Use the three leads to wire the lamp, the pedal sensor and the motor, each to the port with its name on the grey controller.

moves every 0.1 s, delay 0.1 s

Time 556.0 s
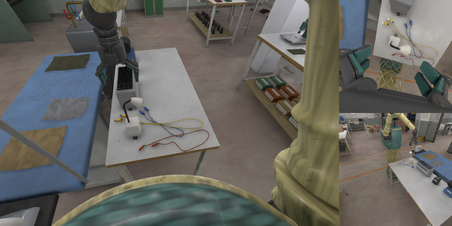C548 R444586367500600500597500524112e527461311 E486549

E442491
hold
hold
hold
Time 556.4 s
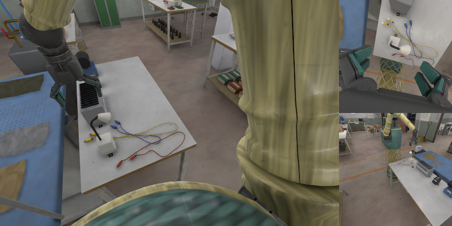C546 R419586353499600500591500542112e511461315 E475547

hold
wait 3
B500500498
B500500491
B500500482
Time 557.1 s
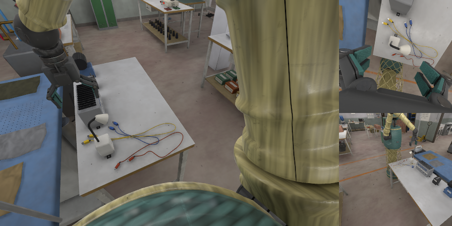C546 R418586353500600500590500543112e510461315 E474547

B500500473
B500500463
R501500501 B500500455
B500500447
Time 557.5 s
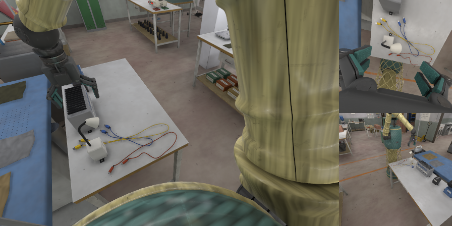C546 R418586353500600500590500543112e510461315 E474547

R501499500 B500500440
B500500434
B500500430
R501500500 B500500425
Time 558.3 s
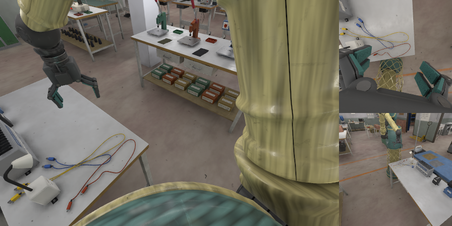C546 R418586353499600500590500543112e511461315 E474547

R500500499 B500500422
B500500424
B500500428
B500500433
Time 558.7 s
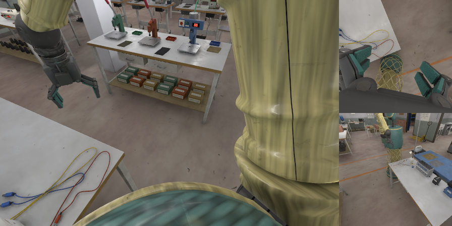C546 R419586353499600500590500543112e511461315 E474547

B500500439
R499500499 B500500446
B500500454
B500500462
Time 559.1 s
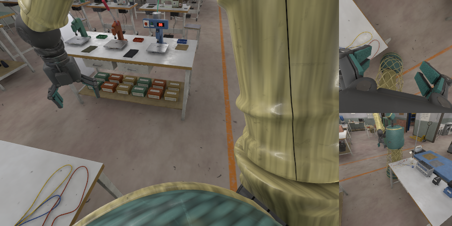C546 R418586353499600500590501543112e511461315 E474547

R499500499 B500500471
B500500480
R498500499 B500500489
B502500494
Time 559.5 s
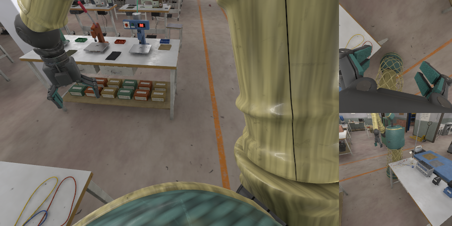C546 R418586353499600500590501543112e510461315 E474547

B509500490
B519500479
B530499468
R501501504 B539499457
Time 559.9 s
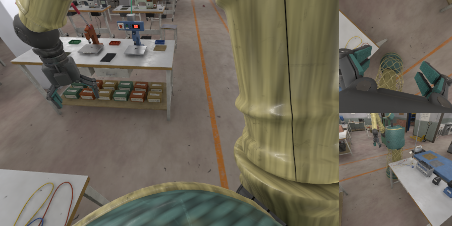C546 R418586353500600501590500543112e510461316 E474547

B546498449
B552497441
B558497436
B562496434
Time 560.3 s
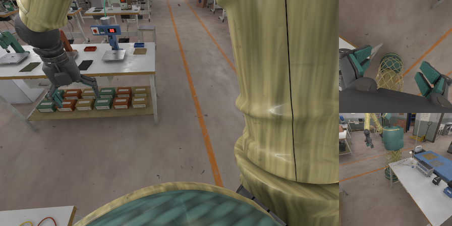C546 R418586353500600500590500543112e511461315 E474547

R500501502 B563496431
R501500501 B563496432
B561496434
B557496438
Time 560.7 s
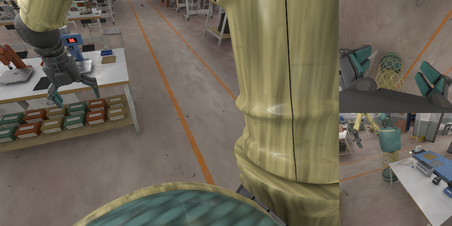C546 R419586353500600500590500543112e511461315 E474547

B551497444
B544498453
B537498461
R500499497 B528499470
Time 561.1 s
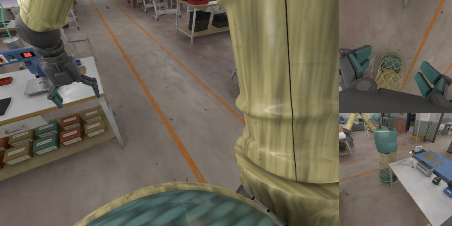C546 R418587353499600500590501543112e511461314 E474547

B517499482
R499499497
R499498496 B503499501
B505499508
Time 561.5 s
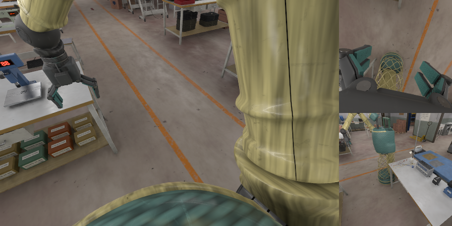C546 R418587352499600500590501543112e511461314 E474547

B509499514
B513500521
R498501501 B518500528
B522500534
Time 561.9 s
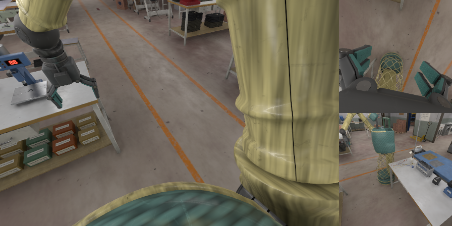C546 R418586352499600500590501543112e510461314 E474547

B525500540
B529501547
B533501553
B536502557
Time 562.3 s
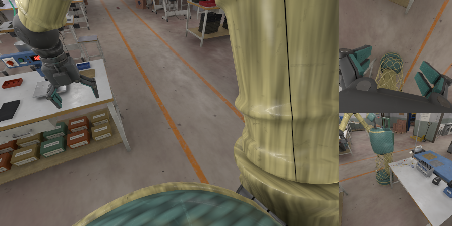C546 R418586352499600500590501543112e507461316 E474547

R498500500 B539502562
R498500499 B543503565
B545503569
B548503573
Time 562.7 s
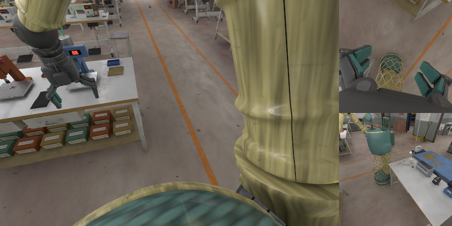C546 R417586352499600500590500543112e509462315 E474547

B550504576
B551504579
B553505580
B555505581
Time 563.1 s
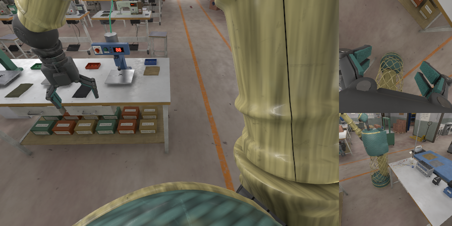C546 R417586352499600500590500543112e510462314 E474547

R499500499 B556505581
B557505582
B558505583
B557505583
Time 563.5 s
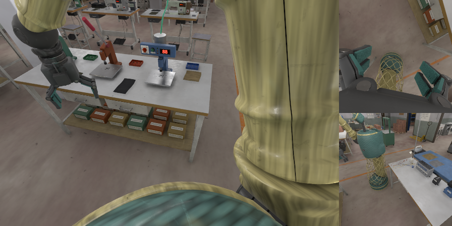C546 R417586352499600500590500543112e509461314 E474547

B557505583
R499500499 B557505582
B557505581
B555505580
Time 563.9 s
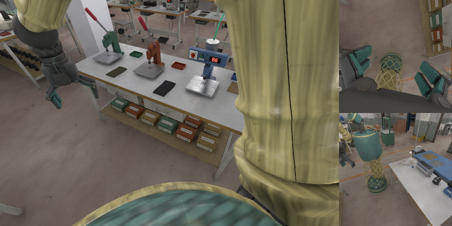C546 R417586352500600500590500543112e509461314 E474547

B554505578
B552505575
B551504573
B548504569
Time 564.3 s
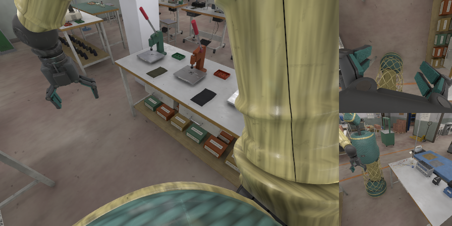C546 R417586352500600500590500543112e510462314 E474547

B546504567
B544504563
B541503557
B537503552
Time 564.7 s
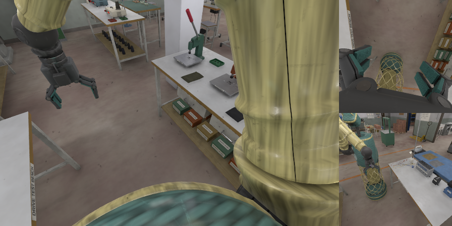C546 R417586352500600500590500543112e510462314 E474547

R502499499 B534503548
R501499499 B531502542
B528502535
B524502531
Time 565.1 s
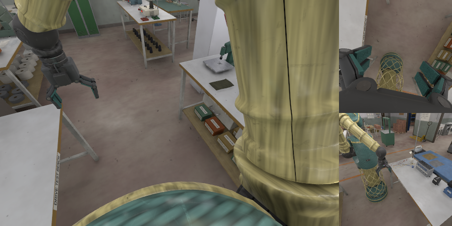C546 R418586352500600500590500543112e510461314 E474547

B520501524
R502499499 B516501518
B512501515
B508501511
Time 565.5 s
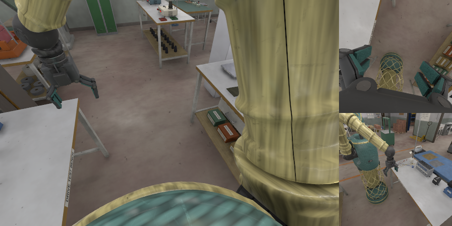C546 R418587352500600500590500543112e510461314 E474547

hold
B500501504
B500501510
B500501518
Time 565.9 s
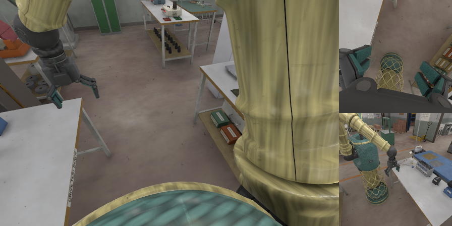C546 R418586352500600500590500543112e510461314 E474547

R498501501 B500501524
R498501500 B500501530
B499501536
R500499499 B499501543
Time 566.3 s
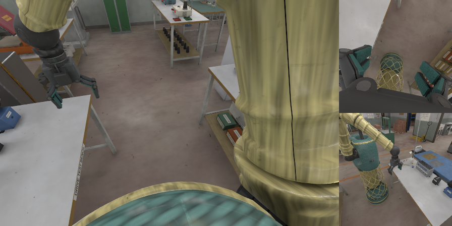C546 R418587352499600500590500543112e510461314 E474547

B500501550
R498500500 B500501555
B499501559
B499501564
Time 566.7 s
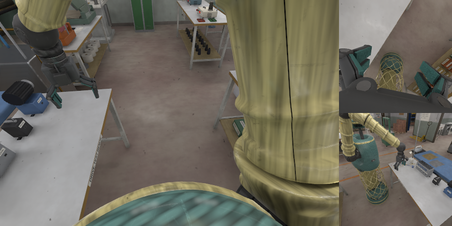C546 R418586352499600500590500543112e510461314 E474547

R500499498 B500501570
B500501573
B499501575
B499501579
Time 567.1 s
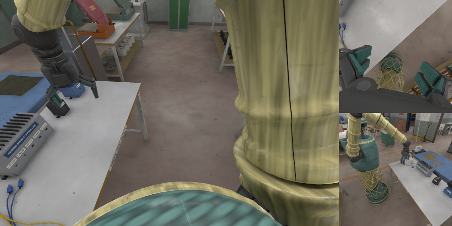C546 R417586352500600500590500543112e510461314 E474547

B499501582
B499501582
B499501583
B499501583
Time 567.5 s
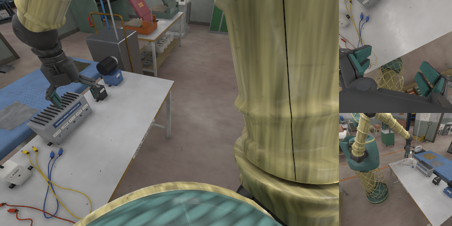C546 R417586352500600500590500543112e510462314 E474547

B499502583
B499502582
B498502579
B498502577
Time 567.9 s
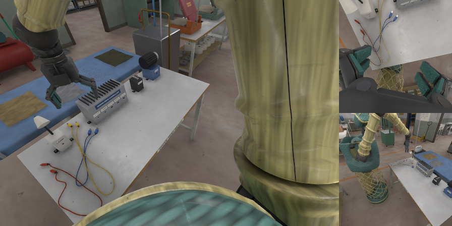C546 R417586352500600500590500543112e510462314 E474547

B499502575
B499502571
B498502565
B498502561
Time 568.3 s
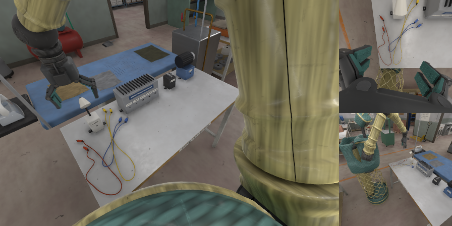C546 R417586352500600500590500543112e508462314 E474547

B498502557
B498502551
B498502545
R501500500 B498503539
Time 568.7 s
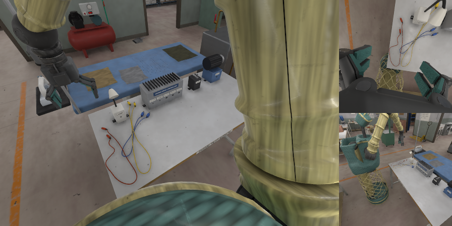C546 R417586352500600500590500543112e510462314 E474547

B499503532
B499503525
R501500501 B499503517
B499503511
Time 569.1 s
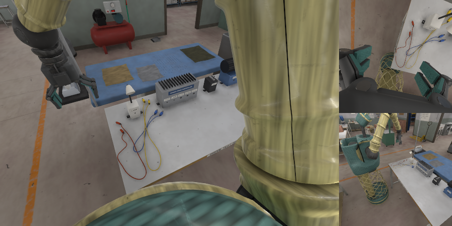C546 R418586352500600500590500543112e510461314 E474547

hold
hold
hold
R508507504500501500460 B500500500
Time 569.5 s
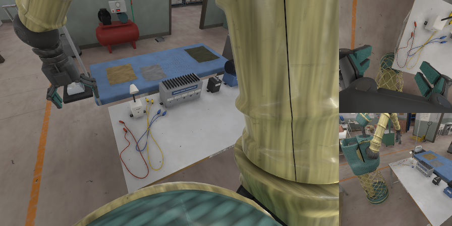C546 R418586353500600500590500543112e510461314 E474547

R516516510501501500500
R524524515501502501500
R531529518501502501500
R534531519502502501500
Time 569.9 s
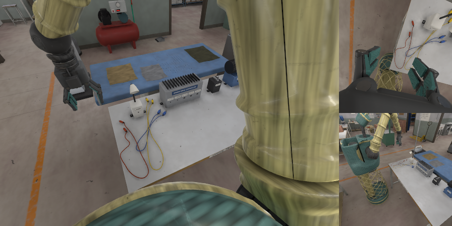C546 R426594357499600501591501541072e513462318 E474547

R534531520502503500500
R533532520502503500500e505506514
R533532520502503500500e505507515
R534532520502503501500e504508514
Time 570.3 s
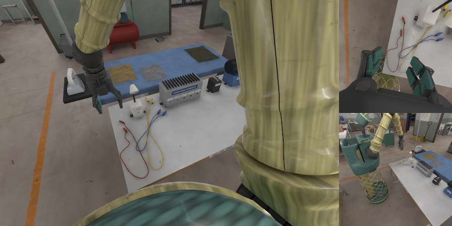C546 R441609366498600504593500537072e515465324 E474547

R534532520502502501500e502508514
R534532519502502500500e500509515
R533532520502503500500e499510515
R533532520503503500500e499512516
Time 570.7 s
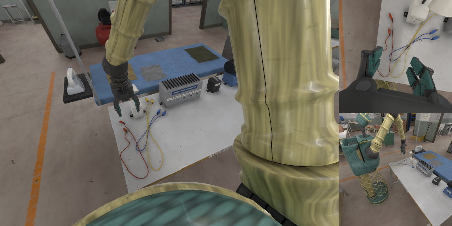C546 R454621374497600506594501534072e516468330 E474547

R534531520503503500500e499513517
R535532520502503500500e498514518
R533532520502502500500
R532532522502503500500
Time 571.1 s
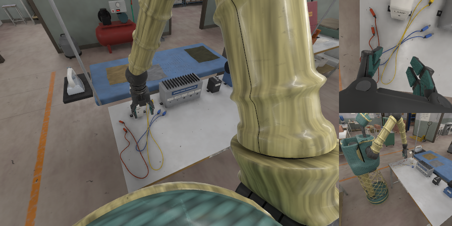C546 R469636383497600509595500530072e517474338 E474547

R530532524502503500500
R525531529503503500500
R520529534503503500500
R511526540502503500500
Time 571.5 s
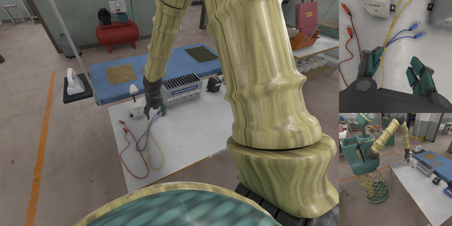C546 R482650394497599512597500526072e516483348 E474547

R502522544502503501500
R493517546502503501500
R486513547502503500500
R481509546502503500500e499527519
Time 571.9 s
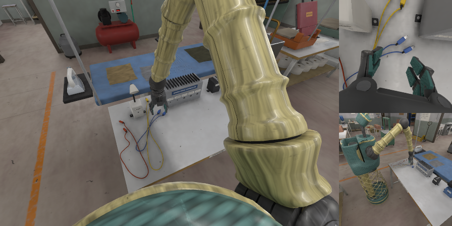C546 R484660412496599514598501522072e518496359 E474547

R478507545502503500500
R478506545
R480506542501502500500
R483505533501502501500
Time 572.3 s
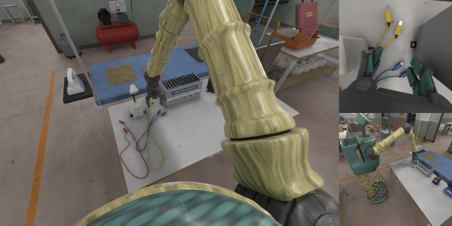C546 R476664433498599515598500518072e518508368 E474547

R487503523502501501500
R493500511
R497499503
hold
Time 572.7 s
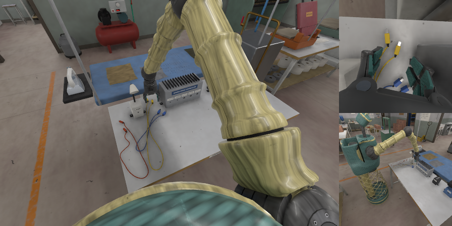C546 R471666443497599517599500516072e516516371 E474547

hold
R499502500500504500460
R499505500500507500460
R498506500500508500460
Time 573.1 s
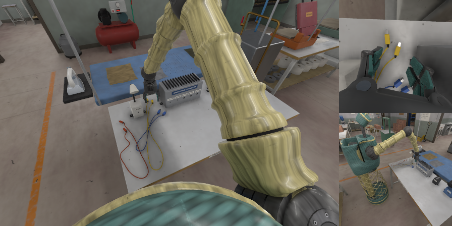C546 R471666444498598517599500514070e515516371 E474547

R498507500500509500475
R499510500500512500500
R498514500500514500500
R498515501500510500500
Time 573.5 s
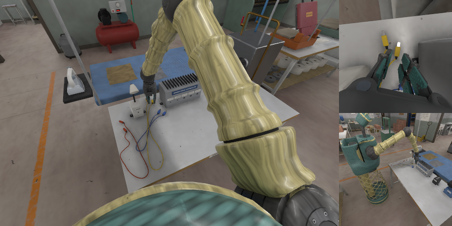C546 R470669444500599517600500499027e509518371 E474547

R499514500
R500513499500501500500e497511504
R500512499e498509503
Re499505502
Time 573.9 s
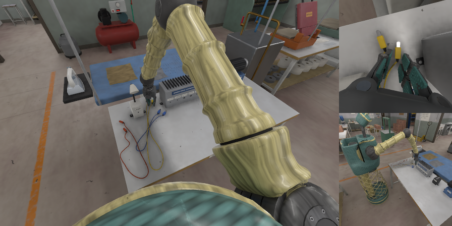C546 R470676444502599517599500490027e505523372 E474547

R499505500
R500505500500500500490
R500505500501500500490
R500505500501500500490
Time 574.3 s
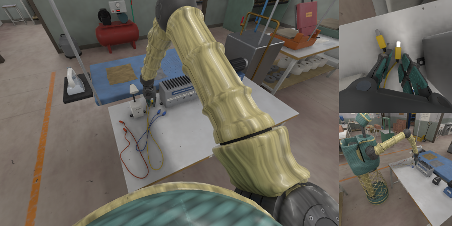C546 R470676444502599516599500490027e506524372 E474547

hold
hold
hold
R500506500501500500490
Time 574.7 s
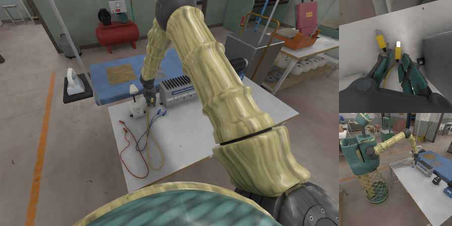C546 R470676444502599517599500489025e505524372 E474547

R500505500500500500491
R500505500500500500492
R500505501500500500493
R500505501500500500493
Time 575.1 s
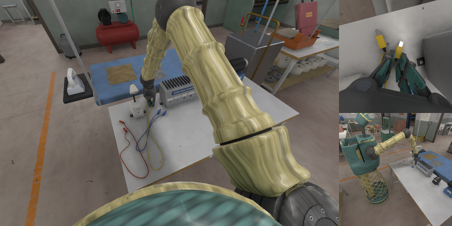C546 R470676444502599517599500489013e505524372 E474547

R500505501500500500494
hold
hold
hold
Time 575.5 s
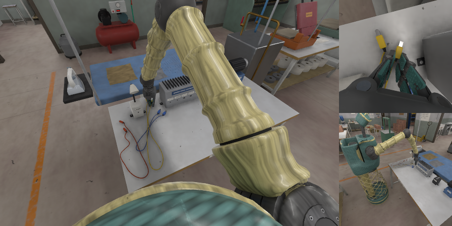C546 R470677445502599517599500489013e505524372 E474547

hold
R500493500
R501480498500499500500
R507469487500496500500
R515467472500494500500
R520471463500492500500
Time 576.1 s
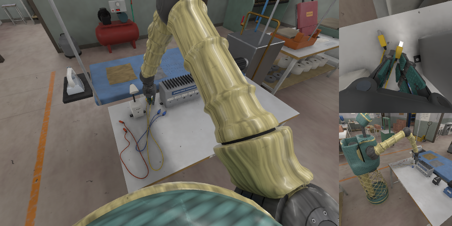C546 R472668440501599517600500493013e509512367 E474547

R523478460500491499500e518463483
R528483461499492499500e521466484
R532484462499492500500
R536485464499493500500
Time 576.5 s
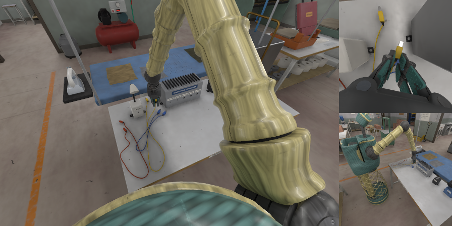C546 R481659425499598518600500504013e514500361 E474547

R538487466499494499500
R541489469500494499500
R543490473500494498500
R547492481500495495500
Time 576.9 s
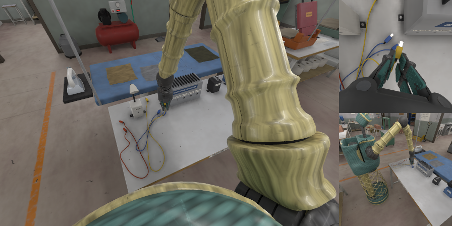C546 R498653411498598518599500514013e524488354 E474547

R550494490501495492500
R550498501502496489500
R550501510502497487500
R549503519503497486500
